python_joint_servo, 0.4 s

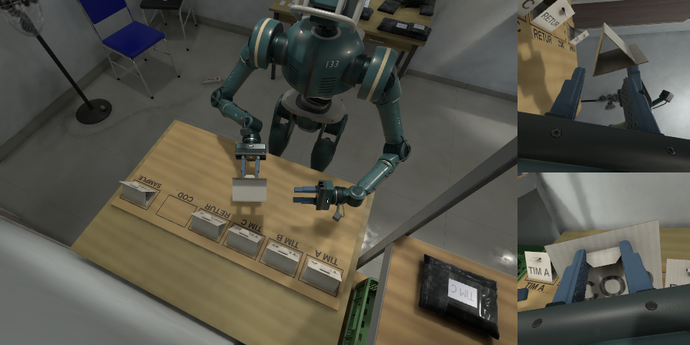R joints 23 31 -45 124 -10 -47 48, 516 -63 250, 91 38 -16, 39 -92 -1, 35. L joints 12 35 -21 98 121 -45 -9, 485 108 193, 40 -92 0, -27 -12 96, 41. Torso joints 454. Base. Camera 929 168 1050, -47 -22 -85, -42 91 0
right.servo_j([0.398, 0.550, -0.785, 2.156, -0.178, -0.824, 0.841])
right.gripper.move(0.035)
left.servo_j([0.203, 0.613, -0.370, 1.717, 2.107, -0.781, -0.150])
left.gripper.move(0.041)
torso.move(0.454)
base.move(0.000, 0.000, 0.000)

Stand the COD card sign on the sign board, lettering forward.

right.servo_j([0.414, 0.761, -0.658, 2.123, 0.052, -0.852, 0.868])
right.gripper.move(0.032)
left.servo_j([0.095, 0.837, -0.194, 1.663, 2.402, -1.073, -0.054])
left.gripper.move(0.070)
